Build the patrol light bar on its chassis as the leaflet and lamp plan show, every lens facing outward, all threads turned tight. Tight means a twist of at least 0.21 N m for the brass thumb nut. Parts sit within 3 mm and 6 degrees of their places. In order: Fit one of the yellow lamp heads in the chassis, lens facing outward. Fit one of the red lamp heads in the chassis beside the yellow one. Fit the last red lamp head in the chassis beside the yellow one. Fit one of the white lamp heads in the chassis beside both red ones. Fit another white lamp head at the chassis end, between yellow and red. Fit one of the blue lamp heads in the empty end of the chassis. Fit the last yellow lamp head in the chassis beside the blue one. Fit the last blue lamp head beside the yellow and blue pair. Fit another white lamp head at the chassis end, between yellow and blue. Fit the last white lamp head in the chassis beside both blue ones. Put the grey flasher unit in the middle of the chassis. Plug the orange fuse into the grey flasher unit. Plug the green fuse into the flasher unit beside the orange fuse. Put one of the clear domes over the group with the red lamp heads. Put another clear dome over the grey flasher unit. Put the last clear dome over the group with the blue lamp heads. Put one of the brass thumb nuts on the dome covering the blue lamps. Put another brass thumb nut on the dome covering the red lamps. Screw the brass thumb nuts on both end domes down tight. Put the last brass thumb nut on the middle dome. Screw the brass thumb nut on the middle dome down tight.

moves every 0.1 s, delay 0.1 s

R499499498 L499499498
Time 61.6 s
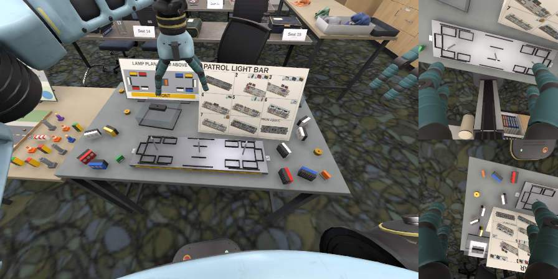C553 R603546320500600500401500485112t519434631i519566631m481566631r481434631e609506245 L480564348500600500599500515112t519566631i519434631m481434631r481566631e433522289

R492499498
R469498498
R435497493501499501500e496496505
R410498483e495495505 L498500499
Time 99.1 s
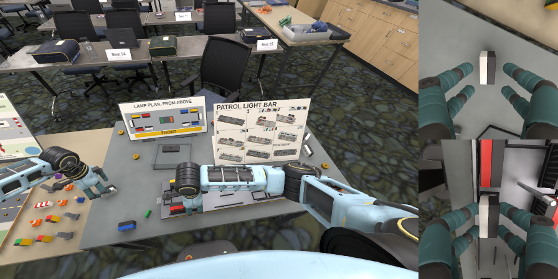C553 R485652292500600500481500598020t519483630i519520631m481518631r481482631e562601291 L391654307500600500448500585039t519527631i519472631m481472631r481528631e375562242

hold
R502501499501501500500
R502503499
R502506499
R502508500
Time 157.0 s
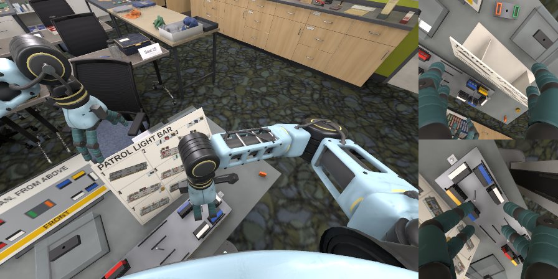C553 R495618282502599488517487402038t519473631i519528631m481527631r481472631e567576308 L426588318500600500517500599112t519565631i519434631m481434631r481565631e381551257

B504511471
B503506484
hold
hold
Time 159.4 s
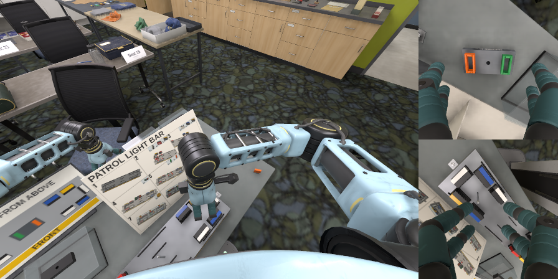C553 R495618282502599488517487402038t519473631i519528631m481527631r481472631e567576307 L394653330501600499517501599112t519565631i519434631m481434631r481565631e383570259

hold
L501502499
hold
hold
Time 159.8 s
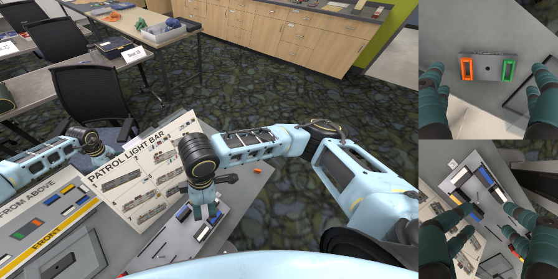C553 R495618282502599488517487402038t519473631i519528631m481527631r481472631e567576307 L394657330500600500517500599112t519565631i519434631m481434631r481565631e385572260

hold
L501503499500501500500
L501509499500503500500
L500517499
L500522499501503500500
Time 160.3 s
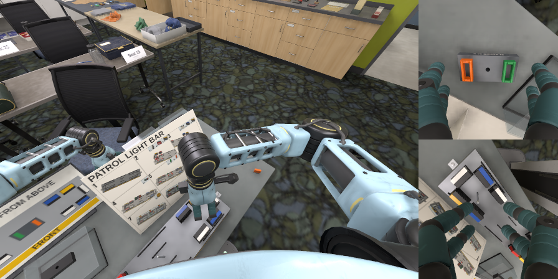C553 R495618282502599488517487402038t519473631i519528631m481527631r481472631e567576308 L393658330500600500518500598112t519565631i519434631m481434631r481565631e385573260

L501522499
L501517499
L501511498
hold
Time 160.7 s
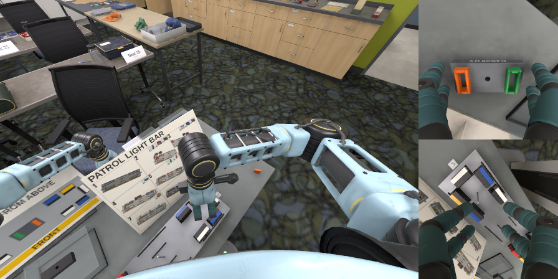C553 R495618282502599488517487402038t519473631i519528631m481527631r481472631e567576307 L393665330501600500521500598112t519565631i519434631m481434631r481565631e387576262

hold
hold
hold
Lt500488500i500512500m500512500r500489500
hold
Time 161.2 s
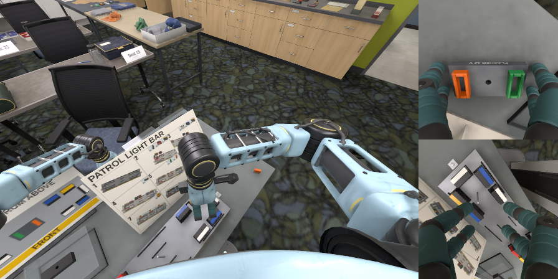C553 R495618282502599488517487402038t519473631i519528631m481527631r481472631e567576308 L393667330500600500521500598112t519565631i519434631m481434631r481565631e387576262

L501499500500499501500t500490500i500511500m500511500r500490500
Lt500501500i500500501m500500501r500501500
Lt500496502i500508503m500508503r500493503
L501498499500500500500t500490503i500517504m500517504r500484504
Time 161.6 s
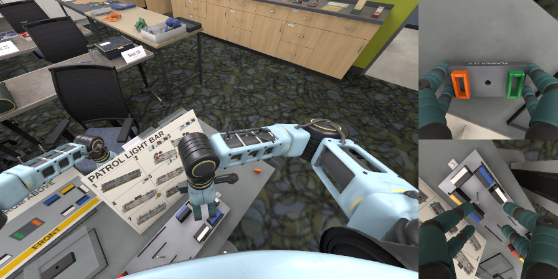C553 R495618282502599488517487402038t519473631i519528631m481527631r481472631e567576307 L393667330500600500520500598098t519556631i519442631m481443631r481557631e388576262

Lt500487502i500520503m500520503r500481503
hold
Lm500518502
Lr500482502
L501495499
L501488499
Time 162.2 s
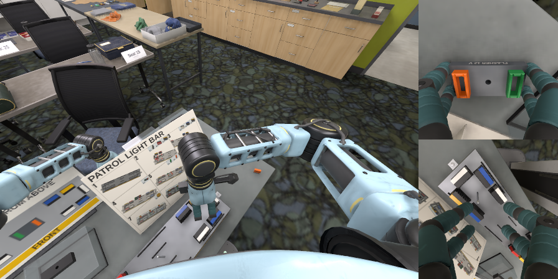C553 R495618282502599488517487402038t519473631i519528631m481527631r481472631e567576307 L393667330500600500520500598095t519555632i519444633m481444633r481556633e387576262

L501474499
L501457499
L502440499
L502427499
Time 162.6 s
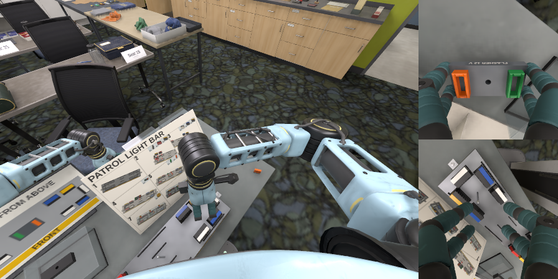C553 R495618282502599487517487402038t519473631i519528631m481527631r481472631e567576307 L393657330500600501520500598095t519555632i519444633m481444633r481556633e385573260

L501420498
L501418497499499500500
L500424489499494500500
L499436478499487500500
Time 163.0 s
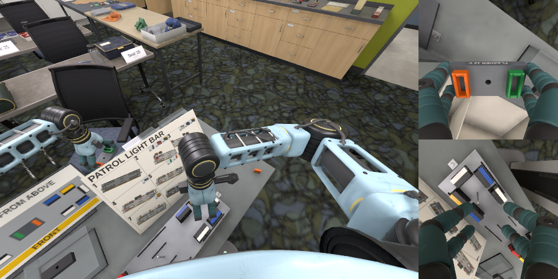C553 R495618282502599487517487402038t519473631i519528631m481527631r481472631e567576307 L393632330500600501519499598095t519555632i519444633m481444633r481556633e380564256

L497453461499477499500
L496471443499467499500
L494487430499459499500
L494501422499454499500
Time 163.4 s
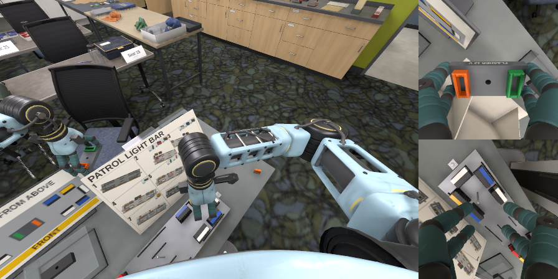C553 R495618282502599487517487402038t519473631i519528631m481527631r481472631e567576307 L392617317500600501492499600095t519555632i519444633m481444633r481556633e375558244

L494511420499452499500
L494520420498452499500
L495527425498455499500e507480439
L496531432498459499500
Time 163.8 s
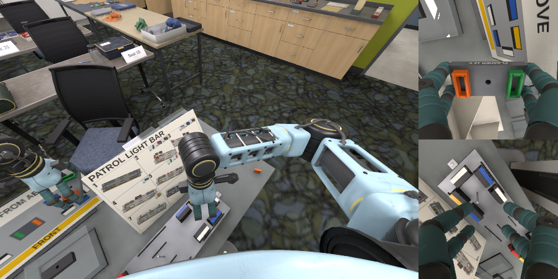C553 R495618283502599487517487402038t519473631i519528631m481527631r481472631e567576308 L389622292499600501442499581095t519555632i519444633m481444633r481556633e373551221

L497529446499467499500
L498524461499477500500
L499516476499486500500
L500509487
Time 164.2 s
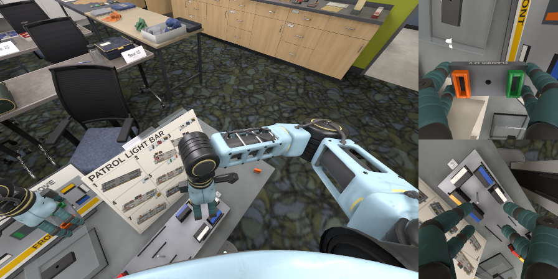C553 R495618283502599488517487402038t519473631i519528631m481527631r481472631e567576308 L388631275499600500417499556095t519555632i519444633m481444633r481556633e376546206

hold
L502500497500499500500
hold
hold
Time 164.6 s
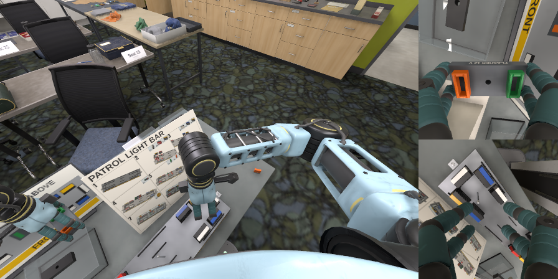C553 R495618283502599488517487402038t519473631i519528631m481527631r481472631e567576308 L388633273500600500415500552095t519555632i519444633m481444633r481556633e376545205

hold
L501499500 B498498506
B495495517
B492492530
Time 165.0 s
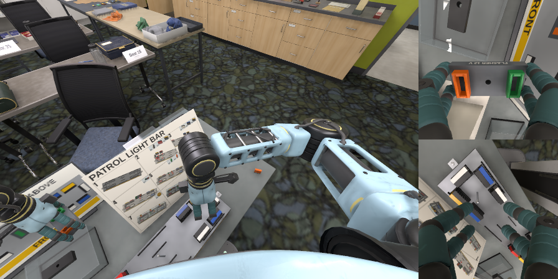C553 R495618282502599487517487402038t519473631i519528631m481527631r481472631e568576307 L388633273500600500415500552095t519555632i519444633m481444633r481556633e376545205

B488489541
B485486551
B483484560
B482481568
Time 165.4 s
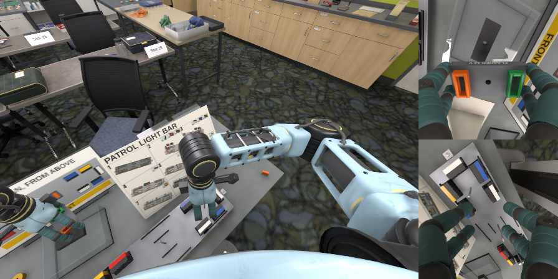C553 R495618282502599488517487402038t519473631i519528631m481527631r481472631e569576307 L388633273500600500415500552095t519555632i519444633m481444633r481556633e375545208

B480480573
B479479576
B479479577
B479479576
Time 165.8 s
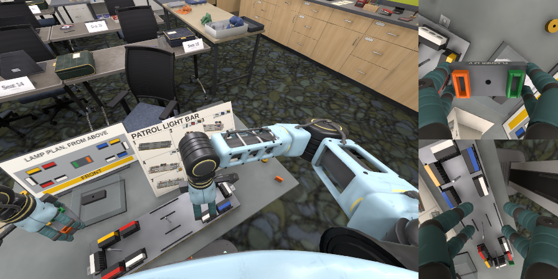C553 R495618283502599487517487402038t519473631i519528631m481527631r481472631e569576307 L388633273500600500415500552095t519555632i519444633m481444633r481556633e375545209

B480480572
B481481567
B483483561
B486486552
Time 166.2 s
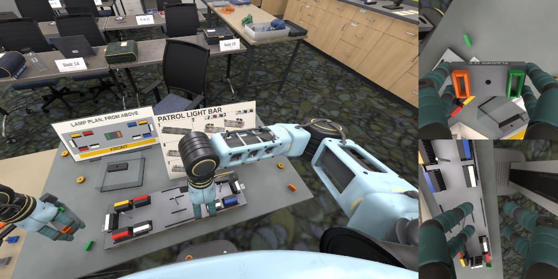C553 R495618283502599488517487402038t519473631i519528631m481527631r481472631e569576308 L388633273500600500415500552095t519555632i519444633m481444633r481556633e375545209

B489489541
B491492530
B494495518
hold
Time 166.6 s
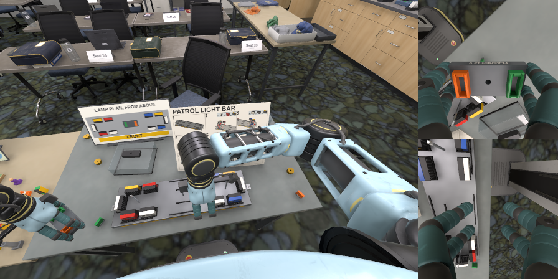C553 R495618283502599488517487402038t519473631i519528631m481527631r481472631e567576308 L387633273500600500415500552095t519555632i519444633m481444633r481556633e376545206

hold
L501499500
hold
hold
